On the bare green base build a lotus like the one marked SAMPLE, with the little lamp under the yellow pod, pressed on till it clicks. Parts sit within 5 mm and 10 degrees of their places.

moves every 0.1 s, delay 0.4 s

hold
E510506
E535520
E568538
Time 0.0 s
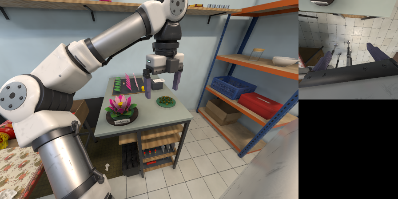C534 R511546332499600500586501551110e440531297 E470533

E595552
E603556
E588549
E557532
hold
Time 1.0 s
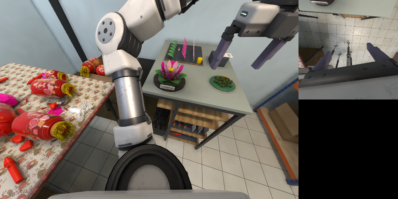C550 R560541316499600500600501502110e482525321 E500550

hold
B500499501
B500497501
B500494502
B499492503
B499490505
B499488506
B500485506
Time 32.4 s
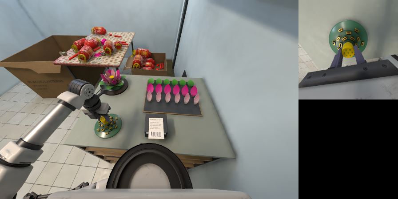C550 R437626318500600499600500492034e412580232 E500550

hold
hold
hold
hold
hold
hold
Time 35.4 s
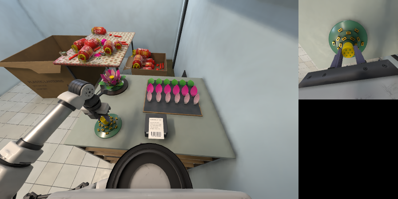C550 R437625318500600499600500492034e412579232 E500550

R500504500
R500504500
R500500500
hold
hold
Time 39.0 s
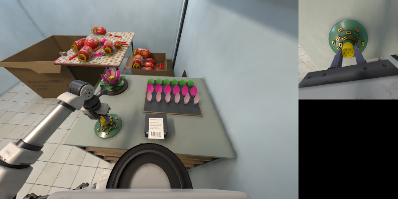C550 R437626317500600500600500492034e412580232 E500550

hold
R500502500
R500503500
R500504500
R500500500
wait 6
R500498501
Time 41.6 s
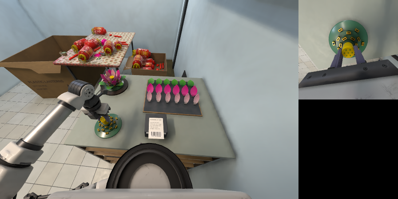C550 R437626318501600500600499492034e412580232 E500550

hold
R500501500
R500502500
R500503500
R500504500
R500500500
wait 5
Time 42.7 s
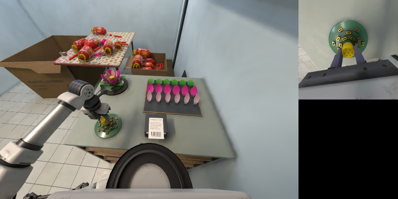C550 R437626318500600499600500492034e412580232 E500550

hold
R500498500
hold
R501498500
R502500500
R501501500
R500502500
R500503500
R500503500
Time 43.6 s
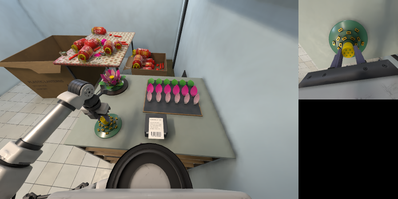C550 R437625318500600499600500492034e412579232 E500550

R500504500
R500503500
hold
hold
R500502500
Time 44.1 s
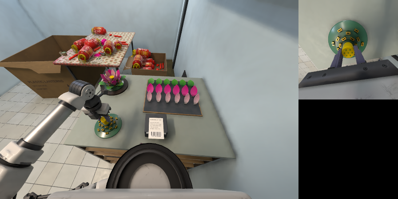C550 R437626318500600499600500492034e412580232 E500550

R500503500
R500504500
R500505500
R500506500
R500507500
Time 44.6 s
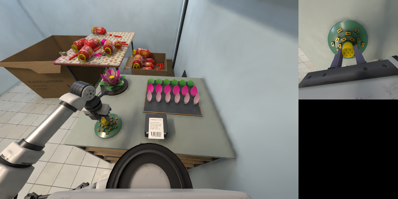C550 R437628318500600499600500492034e412580232 E500550

R500508500
hold
hold
R500505499
R500503499
R500501499
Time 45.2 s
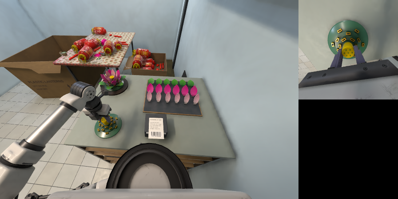C550 R437628318500600500600500492034e412581232 E500550

R500499499
hold
R500498499
hold
hold
hold
R500500500500500500500
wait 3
R500499500500500500510
hold
R500498500
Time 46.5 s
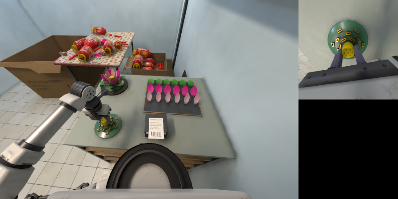C550 R437628318501600500600499492034e412581232 E500550

hold
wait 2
R500493499
R501486500
R504479505
R509477512
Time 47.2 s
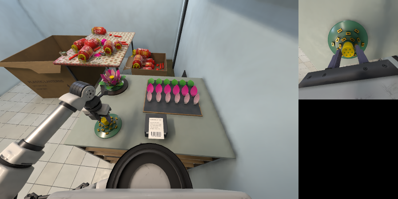C550 R437627318501600500600499492044e412580232 E500550

R517483524
R525493535500500500510
R533499545
R537500551
R539500554
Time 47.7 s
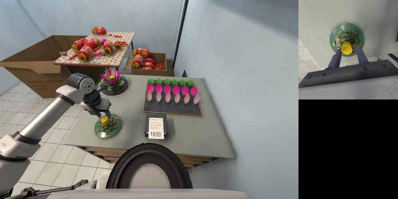C550 R440619321500600500600500492044e411576235 E500550

R539500555
R539500555
R539500555
R539500555
R539500555
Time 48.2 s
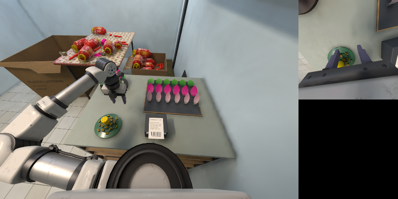C550 R457618345500600499600500492054e412571265 E500550

R539500555
R539500555
R539500555
R538500554
R536504552
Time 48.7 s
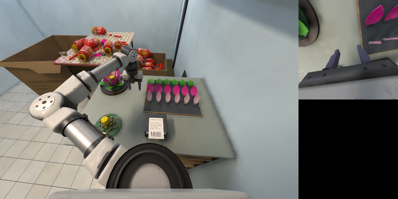C550 R477618374500600499600500492054e424569297 E500550

R533509548
R525519537
R516526526
R507524514
R502514506
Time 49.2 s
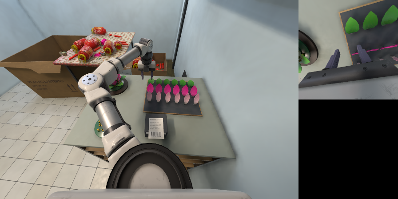C550 R496619401500600499600500492054e447568322 E500550

R500506501
R500502500
hold
hold
R498504499
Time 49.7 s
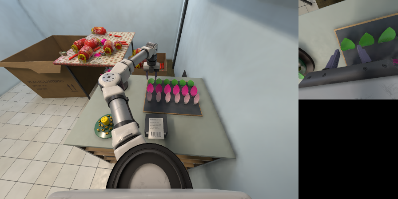C550 R503628410500600499600500492054e461573331 E500550

R497509498
R498515498
R499517499
R500513500
R500508500
R500503500
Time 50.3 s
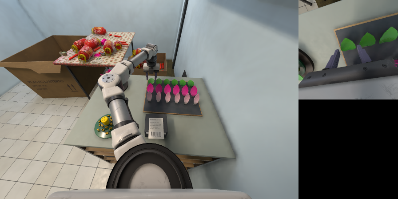C550 R502630410500600500600500492054e460574330 E500550

hold
hold
R500500500500500500494
hold
hold
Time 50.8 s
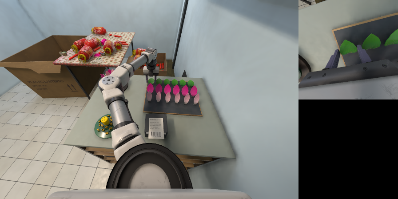C550 R502636410500600500600500492054e459576330 E500550

R500500500500500500494
hold
R500500500500500500494
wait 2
R500493500
R499484500
R497469497
R493460492
R484463482500498500500
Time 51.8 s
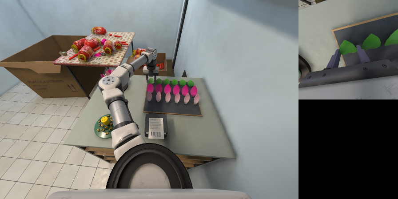C550 R502636410500600500600500492050e459576330 E500550

R473476471500497501500e465490477
R463489461500496500500e453497467
R457497454500495500500e449501460
R454500450500495500500
R453501449500495500500
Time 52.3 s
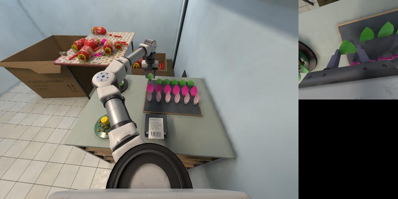C550 R500623408500600500600500492050e455569327 E500550

R453501450500495500500
R453501450500495500500
R454502450500495500500
R454502450500495500500
R453501450500495500500
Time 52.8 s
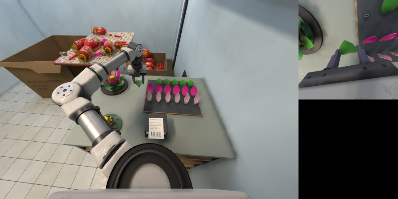C550 R478618383499600502600501501050e430568306 E500550

R453502450500495500500
R455507452500495500500
R459514456500495500500
R467524465500496501500
R475529474500497501500
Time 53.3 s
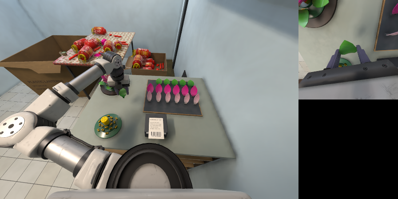C550 R454618358499600503599501510050e414569276 E500550

R485524484
R492515492
R497506497500500500500
R499502500
hold
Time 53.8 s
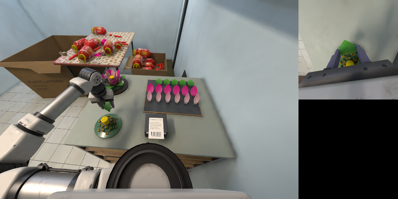C550 R436627337498600504598502517050e410575249 E500550

hold
R500500500
R500501500
R500502500
R500503500
R500503500
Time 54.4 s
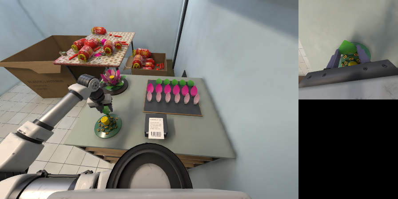C550 R434631335498600504598502518050e410577246 E500550

R500503500
R500503500
R500504500
R500505500
R500505500
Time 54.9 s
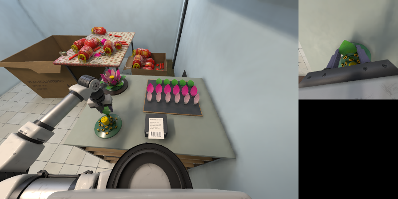C550 R434632335498600504598502518050e410578246 E500550

R500505500
hold
hold
hold
hold
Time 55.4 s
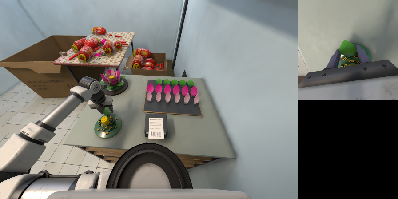C550 R434634335498600504598501518050e410579246 E500550

hold
hold
hold
hold
R500500500500500500510
R500500500500500500505
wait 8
R500493500
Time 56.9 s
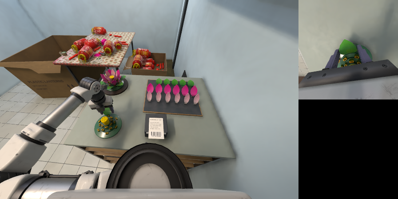C550 R434635335498600504598502518055e410579246 E500550

R501485500500499500500
R504471503500495500500
R511463509500490499500
R522466518500480498500
R533478527500469498500
R542489536499459498500
R547496541499453497500
R550500542500451497500
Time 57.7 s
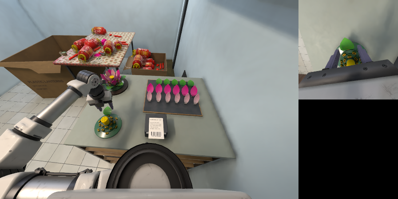C550 R435624337498600504597501525055e410574248 E500550

R550500542500451498500
R551500543500450498500e524493559
R551500543500450498500e528495557
R551500543500450498500
R550499543500450498500
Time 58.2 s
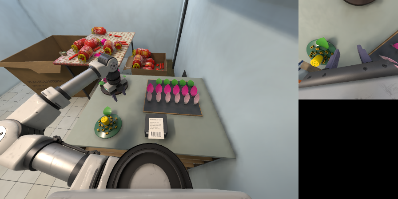C550 R454618353499600503565499576055e414566274 E500550

R550499543500450498500
R550500543500451498500
R550500543500451499500
R550501543500451499500
R547504541500453499500
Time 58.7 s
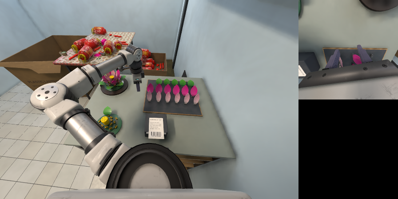C550 R480618375499600501482499598055e430562304 E500550

R543510538500457499500
R532519529500467499500
R522526520500477499500
R510523511500488500500
R504515505501495500500
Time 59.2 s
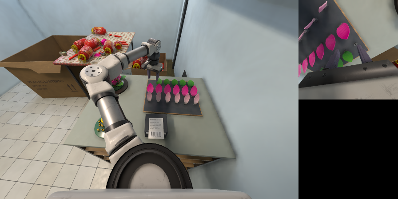C550 R507618399500600500410500543055e455560326 E500550

hold
R499502500
hold
hold
R499504501499500501500
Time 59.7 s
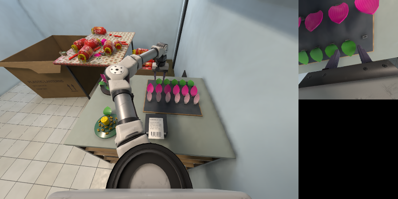C550 R518628408500600500400500508055e468566333 E500550

R499508501498500502500
R499514501
R500516500
R500513500
R500508500
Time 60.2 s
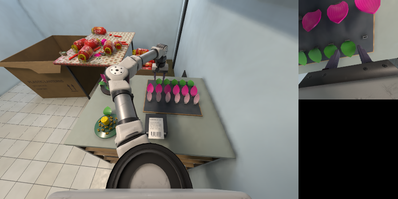C550 R518630409499600500400499508055e468566333 E500550

hold
R500501500
R500500500500500500494
hold
hold
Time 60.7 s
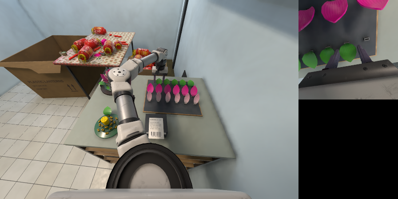C550 R517635409498600499400499508055e469569334 E500550

hold
hold
R500500500500500501494
hold
R500500500500500500494
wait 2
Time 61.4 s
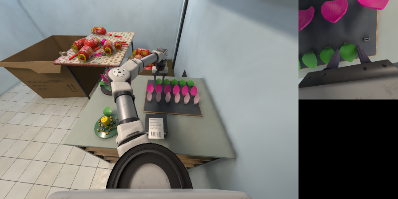C550 R518635409498600499400499508050e469569334 E500550

R500492500
R500483499
R497466496500501500500
R492455491500503500500
R483452481500506500500
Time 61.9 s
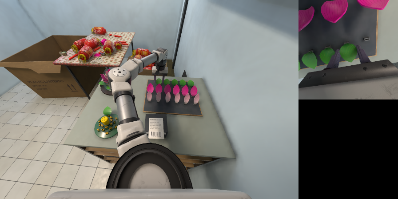C550 R518635409498600499400498508050e469569334 E500550

R473461469500509500500
R463477457500512500500e448486468
R457491450500514500500
R455499447500514500500
R455501447500515500500
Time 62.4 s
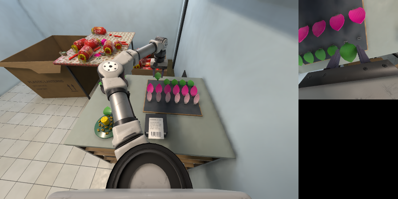C550 R513616403498600500401498513050e464560331 E500550

R454501447500515500500
R454501447501515500500
R454501446501515500500
R455502447500515500500
R455504447500515500500
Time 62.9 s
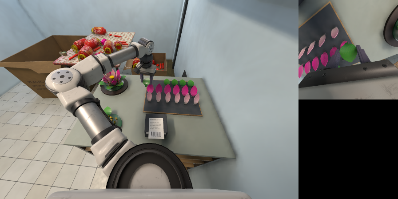C550 R492612378498600502407498537050e437555310 E500550

R455508448500515500500
R456518449501515501500
R459530453501514501500
R467538462500511500500
R475537472500508500500
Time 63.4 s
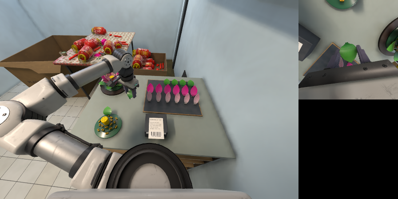C550 R469613351499600505420496560050e417557279 E500550

R485527483500505500500
R493515491
R498506497
hold
hold
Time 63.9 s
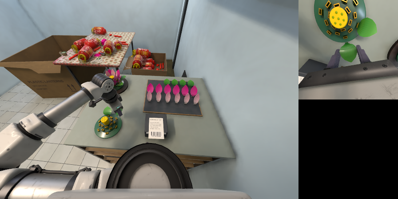C550 R452628331499600506434495575050e411568249 E500550

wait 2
R499500500501500501500
R499501500
R500502500
R500503500
R500503500
R500504500
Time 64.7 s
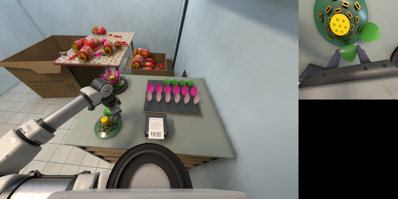C550 R450631330499600506435495575050e411570245 E500550

R500505500
R499506500
R499505500
R499504500
R500499500
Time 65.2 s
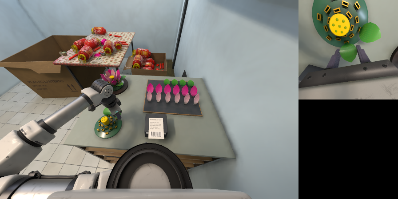C550 R450632330499600507435494575050e410571245 E500550

hold
hold
hold
hold
hold
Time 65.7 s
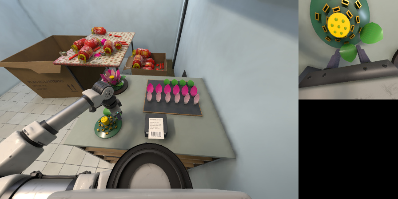C550 R450634330499600507435494575050e410571245 E500550

R499500500
R499502500
R499503500
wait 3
R499501500500500500510
R499501500500500500505
hold
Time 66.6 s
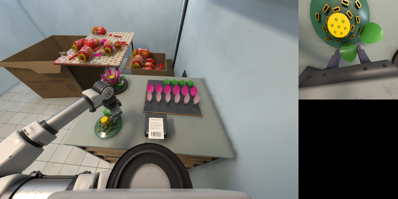C550 R450634330499600507435494575050e410571245 E500550

hold
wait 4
R501492500
R502483501
R508468507500498500500
R516458515499496500500
